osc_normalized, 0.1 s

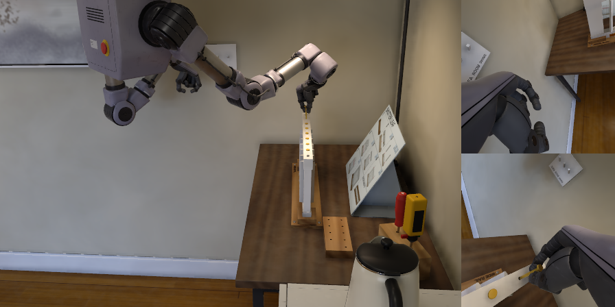R 644 -115 275, 20 6 -98, 13 99 9, 0, tips 15 39 124, 21 53 125, 5 44 65, -12 42 57, -28 40 52. L 370 286 306, -12 5 -99, -99 0 12, 9, tips 15 -29 108, 22 -63 109, 5 -43 74, -11 -40 66, -27 -37 60. Base. Camera -661 -1457 853, 54 76 -37, 81 -59 -3

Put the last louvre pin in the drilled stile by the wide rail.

[0.001, 0.001, -0.010, 0.000, 0.000, 0.000, 0.99, 0.000, 0.000, 0.000, 0.000, 0.000, 0.000, 0.000, 0.000, 0.000, 0.000, 0.000, 0.000, 0.000, 0.000, 0.000, 0.000, 0.000, 0.000, 0.000, 0.000, 0.000, 0.81, 0.000, 0.000, 0.000, 0.000, 0.000, 0.000, 0.000, 0.000, 0.000, 0.000, 0.000, 0.000, 0.000, 0.000, 0.000, 0.000, 0.000, 0.000]
